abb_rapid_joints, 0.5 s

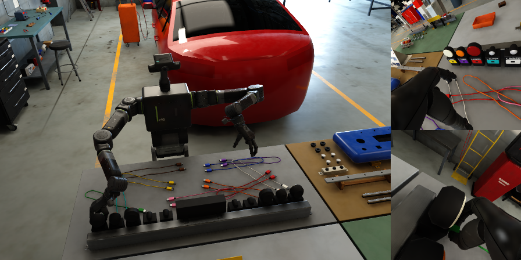R joints 86 28 -97 48 -124 89 -61, 638 -391 52, 14 -2 -99, -6 -100 1, 12, tips 14 33 124, 23 59 125, 6 60 125, -10 43 56, -22 42 51. L joints 123 75 -109 121 -114 86 -92, 439 369 216, 8 -11 -99, -77 -64 0, 96, tips 15 12 123, 24 -105 124, 6 -106 125, -10 -40 66, -21 -39 60. Torso joints 306. Base. Camera 1666 -63 1191, -83 12 -55, 16 99 -3
T_ROB_R: MoveAbsJ [86.4,28.5,-97.0,47.8,-124.4,89.5,-61.1], vmax, fine, tool0;
T_ROB_R: g_MoveTo 12.1;
T_ROB_R: Set_thumb [13.7,32.7,124.0];
T_ROB_R: Set_index [23.2,59.4,125.0];
T_ROB_R: Set_middle [6.3,60.3,125.2];
T_ROB_R: Set_ring [-9.9,43.1,55.9];
T_ROB_R: Set_little [-21.7,41.6,51.0];
T_ROB_L: MoveAbsJ [123.1,75.1,-108.9,121.5,-113.7,85.8,-92.3], vmax, fine, tool0;
T_ROB_L: g_MoveTo 96.0;
T_ROB_L: Set_thumb [15.1,12.3,123.0];
T_ROB_L: Set_index [23.9,-105.4,124.3];
T_ROB_L: Set_middle [6.1,-106.2,125.3];
T_ROB_L: Set_ring [-9.8,-40.3,66.0];
T_ROB_L: Set_little [-21.3,-39.1,59.5];
Set_torso [306.0];
Set_base [0.0,0.0,0.0];

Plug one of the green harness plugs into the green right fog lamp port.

T_ROB_R: MoveAbsJ [86.6,29.2,-96.8,49.3,-124.2,89.8,-60.9], vmax, fine, tool0;
T_ROB_R: g_MoveTo 0.0;
T_ROB_R: Set_thumb [17.4,46.1,120.1];
T_ROB_R: Set_index [21.9,51.5,122.5];
T_ROB_R: Set_middle [5.9,54.2,122.6];
T_ROB_R: Set_ring [-10.0,43.4,55.7];
T_ROB_R: Set_little [-21.1,41.1,51.2];
T_ROB_L: MoveAbsJ [123.0,75.1,-108.9,121.4,-113.6,85.8,-92.3], vmax, fine, tool0;
T_ROB_L: Set_thumb [15.0,12.0,123.1];
T_ROB_L: Set_index [23.6,-105.5,124.3];
T_ROB_L: Set_ring [-10.0,-40.3,66.3];
T_ROB_L: Set_little [-21.0,-39.2,59.4];
Set_base [0.2,0.0,0.0];
